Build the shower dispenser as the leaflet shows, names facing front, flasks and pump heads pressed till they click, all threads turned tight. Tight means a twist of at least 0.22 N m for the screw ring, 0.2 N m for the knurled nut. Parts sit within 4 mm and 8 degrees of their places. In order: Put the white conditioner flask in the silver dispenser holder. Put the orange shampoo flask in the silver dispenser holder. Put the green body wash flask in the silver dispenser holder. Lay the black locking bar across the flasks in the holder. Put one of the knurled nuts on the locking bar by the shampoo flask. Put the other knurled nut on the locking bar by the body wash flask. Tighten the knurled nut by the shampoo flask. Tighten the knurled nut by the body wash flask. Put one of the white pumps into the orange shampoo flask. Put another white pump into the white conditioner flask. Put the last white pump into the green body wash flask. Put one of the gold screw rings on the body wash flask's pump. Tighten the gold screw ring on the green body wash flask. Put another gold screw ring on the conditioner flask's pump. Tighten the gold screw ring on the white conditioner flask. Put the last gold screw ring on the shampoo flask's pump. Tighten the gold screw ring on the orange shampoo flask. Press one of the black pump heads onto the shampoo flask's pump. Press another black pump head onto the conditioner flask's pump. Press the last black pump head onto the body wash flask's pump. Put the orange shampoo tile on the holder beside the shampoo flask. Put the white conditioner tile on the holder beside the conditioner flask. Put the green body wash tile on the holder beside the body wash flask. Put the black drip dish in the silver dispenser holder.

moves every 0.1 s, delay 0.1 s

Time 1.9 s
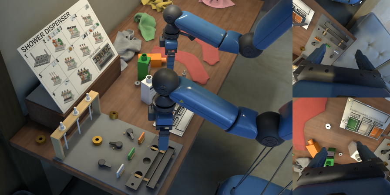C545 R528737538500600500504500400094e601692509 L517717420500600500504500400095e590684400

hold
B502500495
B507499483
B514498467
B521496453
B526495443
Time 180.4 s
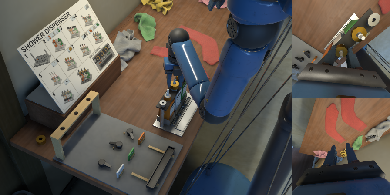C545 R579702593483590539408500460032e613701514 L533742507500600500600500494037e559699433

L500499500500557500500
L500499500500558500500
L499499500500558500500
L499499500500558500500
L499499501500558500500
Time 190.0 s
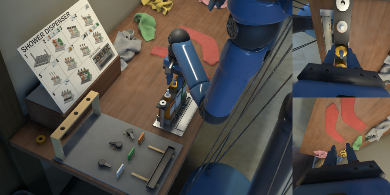C545 R579702593483590539408500460032e613701514 L533743507500600500432500573037e559699433

L500499501500554499500
L500499501500554500500
L500499501500555500500
L500499501500552500500
L500500500500533500500
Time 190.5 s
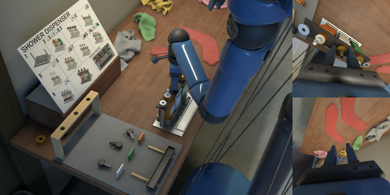C545 R578702593483590539408500460032e613701514 L533743507500600500524500597038e559699433

L500500500500514500490
L501500500500504500490
L501500500500502500490
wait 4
L500500500500502500510
L500500500500502500507
hold
hold
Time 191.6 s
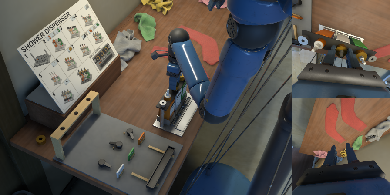C545 R579702593483590539408500460032e613701514 L533743507500600500534500594037e559699433

hold
hold
hold
hold
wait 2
L500487500
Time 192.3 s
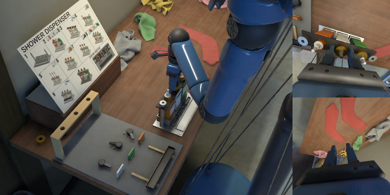C545 R579702593483590539408500460032e613701514 L533743507500600500535500594044e559699433

L499474500501498500511
L494469499504490501500
L487471497506479502500
L477480492505468502500
L468490488504460502500
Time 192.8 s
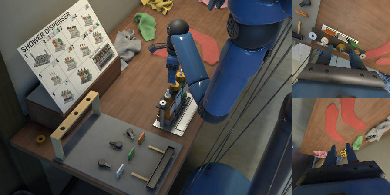C545 R579702593483590539408500460032e613701514 L527729505496600506505494600055e558699433

L464494487503456501500
L464494488503456501500
L464494488503456501500
L465494487503456500500
L465494487503456500500
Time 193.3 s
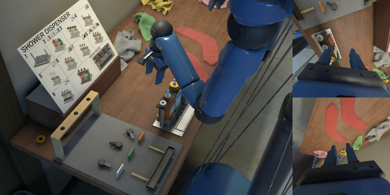C545 R578702593483590539408500460032e613701514 L507726498490599506429488569055e554699433

L465494487504457500500
L465494487504457500500
L465494487504456499500
L465494487505456499500
L466494487506456498500
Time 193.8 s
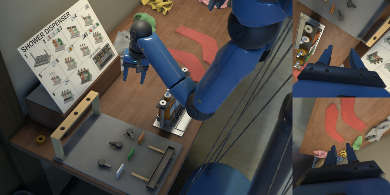C545 R578702593483590539408500460032e613701514 L487722490487599505401487492055e546697435

L466494488506456497500
L466494488506456497500
L467494487506456496500
L467494487507456495500
L466493488507456494500
